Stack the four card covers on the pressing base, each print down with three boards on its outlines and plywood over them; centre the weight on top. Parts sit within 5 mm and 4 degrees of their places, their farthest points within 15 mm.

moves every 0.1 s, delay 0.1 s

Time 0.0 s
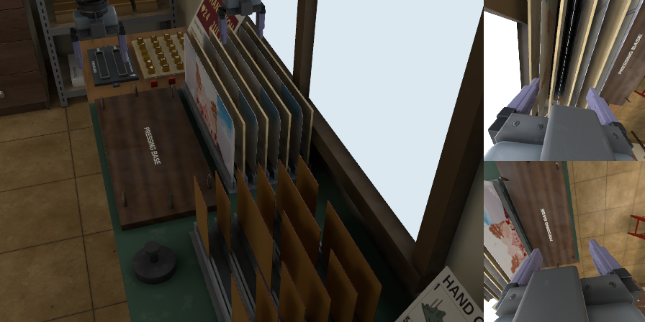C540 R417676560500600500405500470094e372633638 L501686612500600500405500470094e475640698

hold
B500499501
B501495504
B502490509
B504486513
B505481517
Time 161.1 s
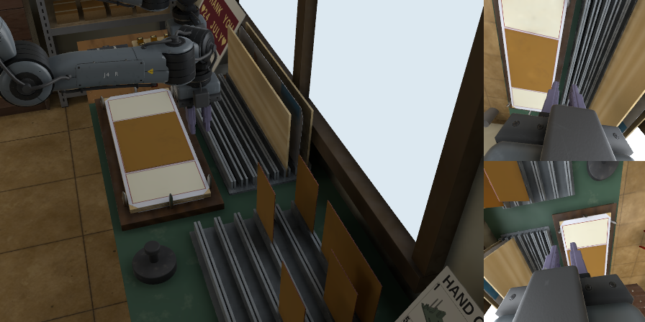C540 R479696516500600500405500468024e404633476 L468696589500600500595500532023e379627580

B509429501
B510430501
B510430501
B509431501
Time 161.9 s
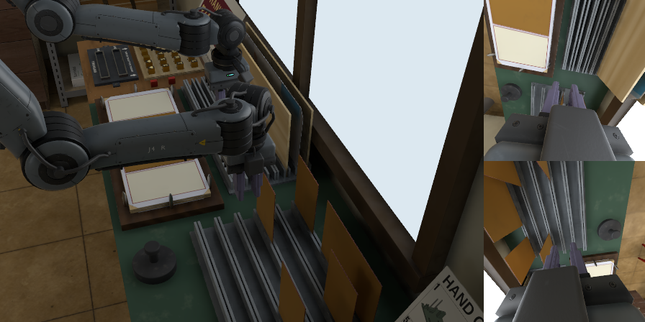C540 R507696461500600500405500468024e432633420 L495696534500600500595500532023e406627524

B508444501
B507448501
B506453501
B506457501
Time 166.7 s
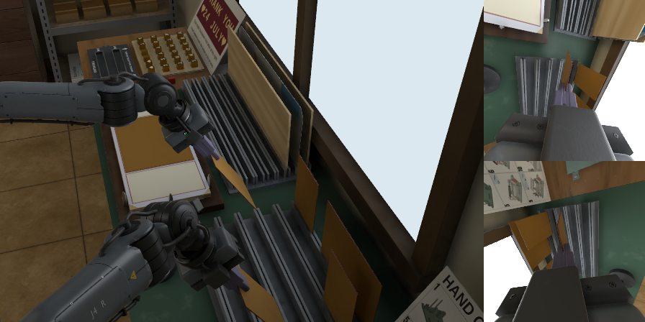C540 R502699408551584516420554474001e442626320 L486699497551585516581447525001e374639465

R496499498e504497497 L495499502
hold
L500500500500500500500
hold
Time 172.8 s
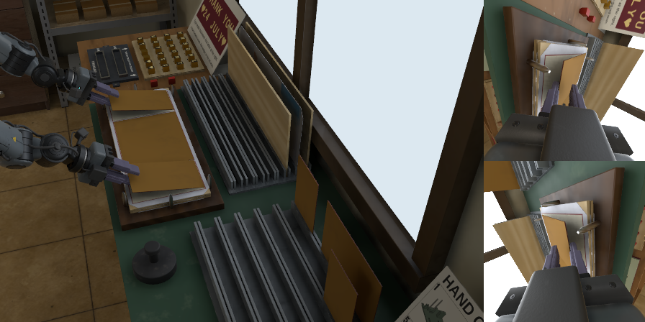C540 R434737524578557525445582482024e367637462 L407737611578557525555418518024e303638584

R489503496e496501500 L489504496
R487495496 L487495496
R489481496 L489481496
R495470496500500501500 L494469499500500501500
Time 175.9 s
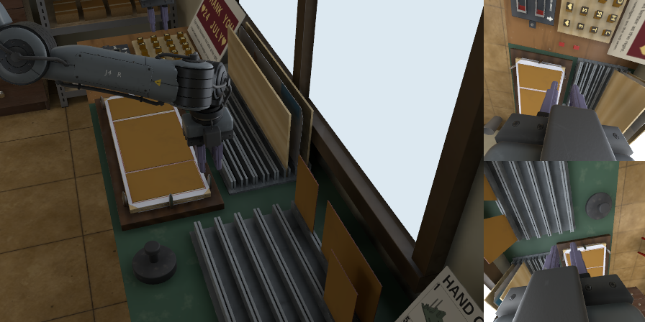C540 R485697486500600500405500470024e411617465 L439696647500600500595500532027e356629613

B502498500
B507492500
B514484500
B521476500
L502500499 B528469499
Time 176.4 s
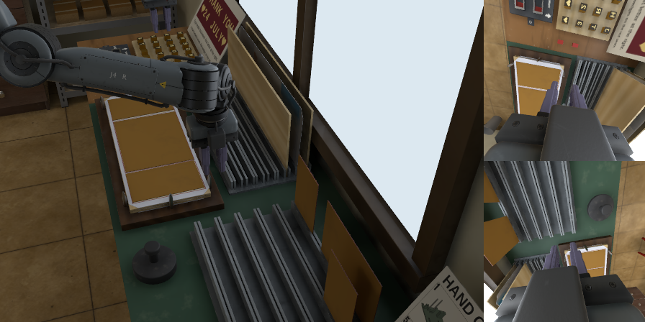C540 R488697484500600500405500470024e415617463 L443697645500600500595500532027e360629611

B533463499
B538458500
B541454500
B542452499
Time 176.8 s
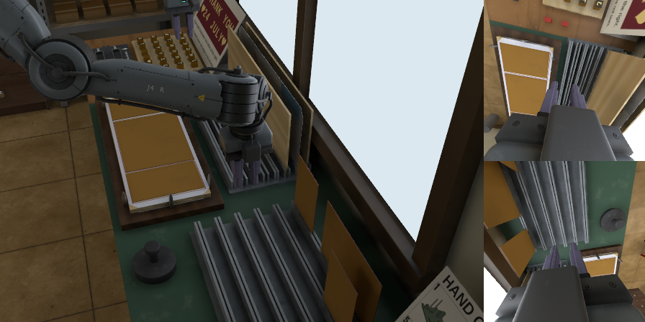C540 R507697473500600500405500470024e433617452 L462697633500600500595500531027e378629600

B543451499
B542453499
B540455500
B537458500
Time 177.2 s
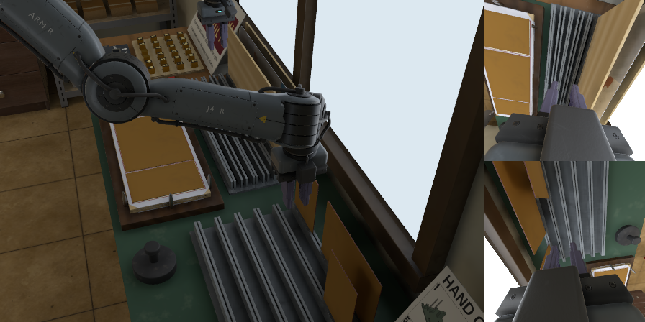C540 R532697457500600500405500470024e458617437 L487697618500600500595500531027e403629585

B533463499
B528470499
B521476500
B514484500
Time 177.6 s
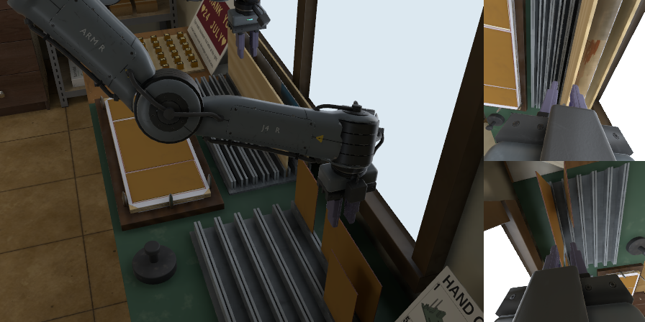C540 R551696445500600500405500470024e477617426 L507697606500600500595500531027e423629574

B507492500
hold
hold
hold
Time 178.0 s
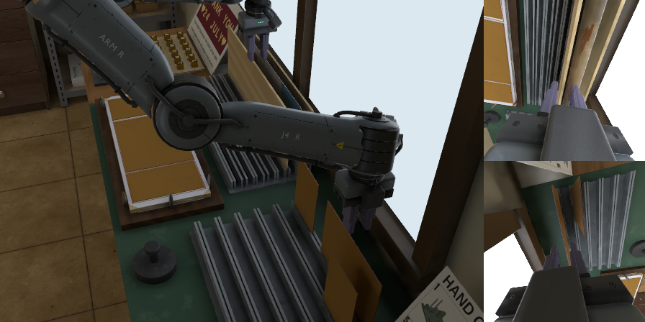C540 R556697443500600500405500470024e482617422 L512696604500600500595500531027e428629571

hold
hold
hold
L500506502
L499512503
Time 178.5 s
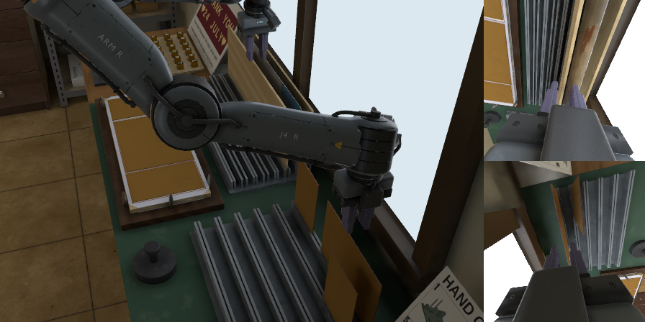C540 R556697443500600500405500470024e482617423 L511697604500600500595500531027e428629571

L499517503
L500521501
L500519500
L500514500
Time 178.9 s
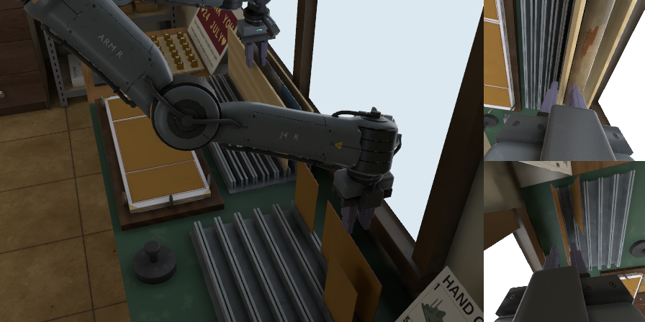C540 R556697443500600500405500470024e482617422 L511704605500600500595500531027e430628572

L500508500
hold
L500500500
L500500500500499500473
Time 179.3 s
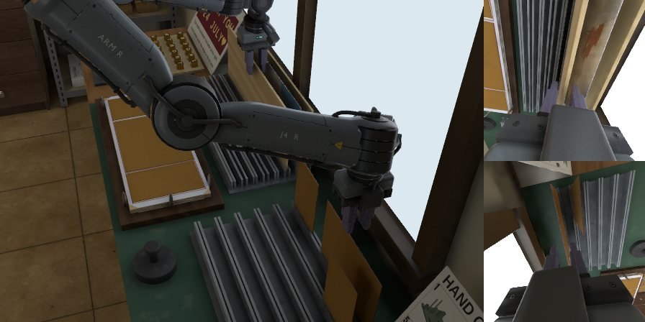C540 R556697443500600500405500470024e482617422 L511708605500600500595500531027e431627572

hold
hold
hold
hold
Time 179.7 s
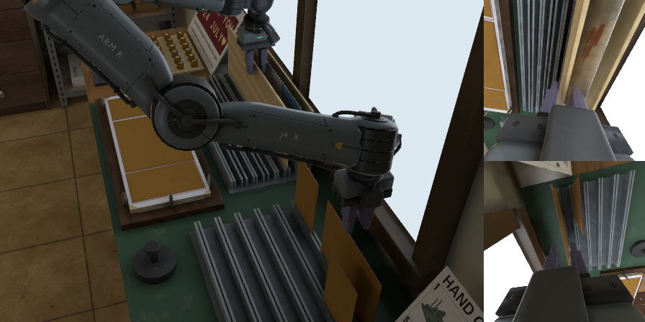C540 R556697443500600500405500470024e482617422 L511708605500600500595500532026e431627572

hold
hold
hold
L500499500
L500495501
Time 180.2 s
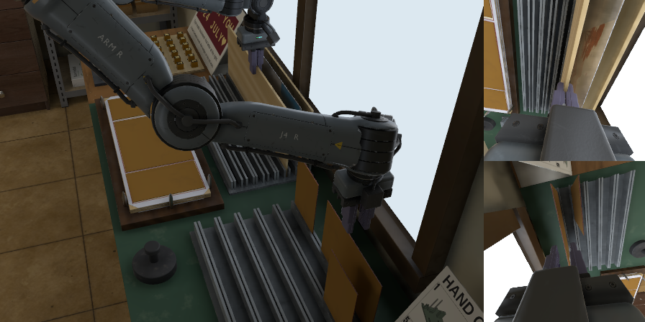C540 R556697443500600500405500470024e482617422 L511708605500600500595500532006e431627572

L500488501
L501480501500500500500
L501477500
L500479500
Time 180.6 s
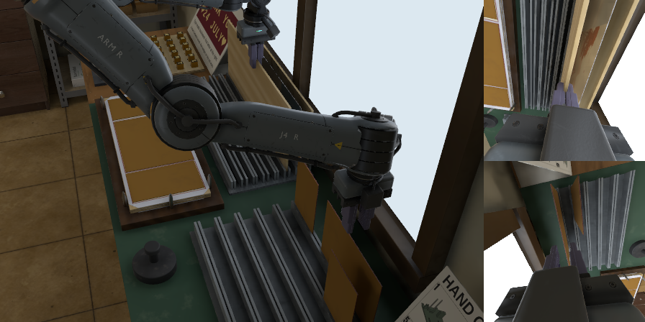C540 R556697443500600500405500470024e482617422 L511702605500600500595500531006e429628571

L500484500
L501491500
hold
hold
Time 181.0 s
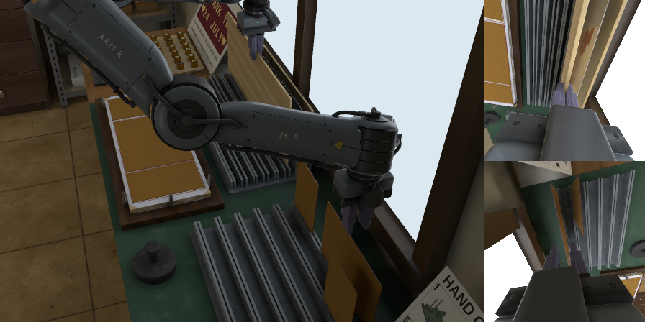C540 R556697443500600500405500470024e482617423 L511697605500600500595500532006e428629571

L500499501
hold
hold
L500499501
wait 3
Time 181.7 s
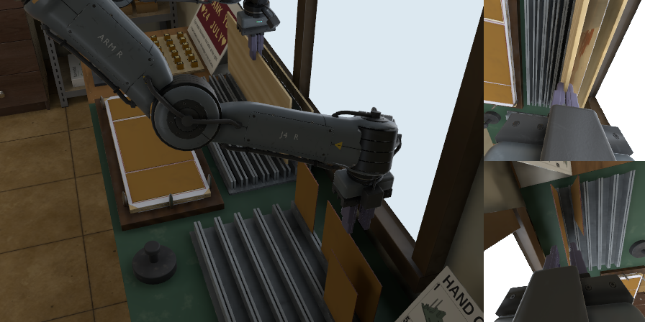C540 R556697443500600500405500470024e482617422 L511697605500600500595500532006e428629571

L493497498500500498500
L484496494501500496500
L470496487502500495500
L461493482503500493500
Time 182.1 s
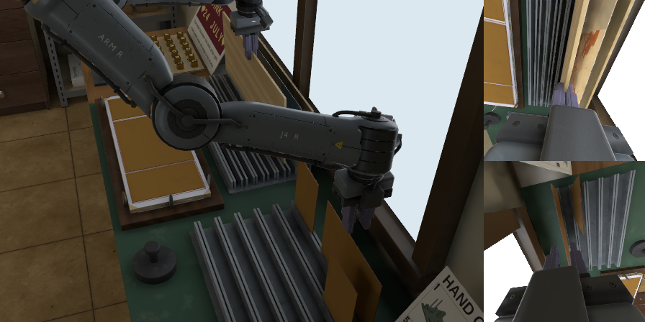C540 R556697443500600500405500470024e482617423 L506696603504600501595496532006e423632569

L455492480503500491500
L454492480503501490500
L454491480503501491500
L454490479503500491500
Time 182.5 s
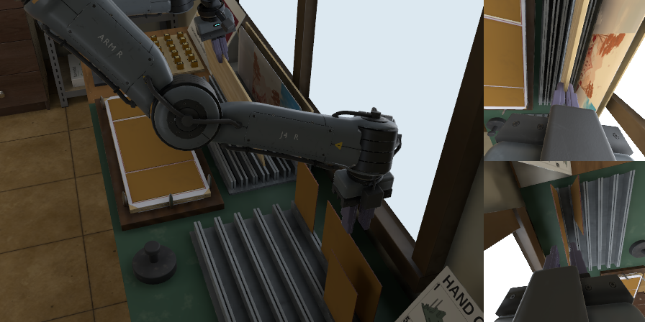C540 R556697443500600500405500470024e482617423 L486693594518598506593481530006e396640557

L454492479503500490500
L453494479503500490500e438485464
L453500480503500489500e441477459
L454506483504500488500e441471463
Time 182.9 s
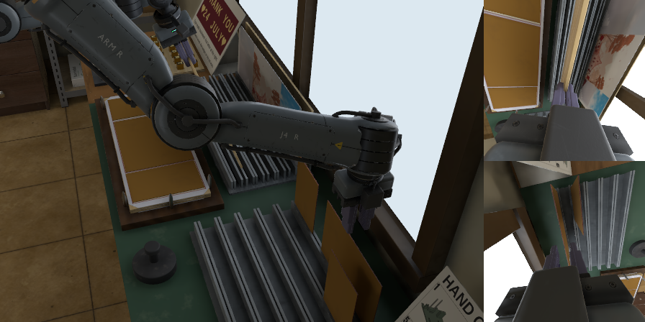C540 R556697443500600500405500470024e482617423 L465690584533594511589465528006e368637543

L454510482504500487500e441466475
L454512483504500487500e445462481
L456512482504500488500e455461482
L460511483504500488500e465464485
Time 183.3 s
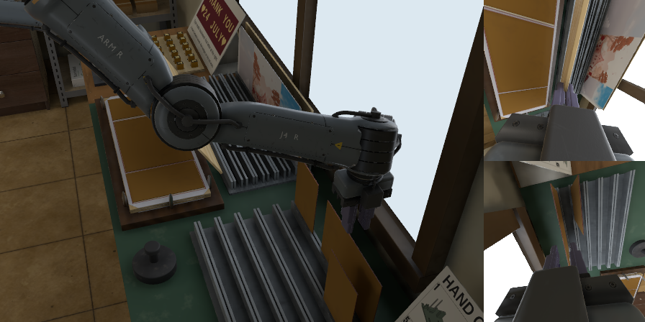C540 R556697443500600500405500470024e482617423 L445695576551584517580446526006e343622529

L470508488503500491500
L480505493502500494500
L492501497
hold
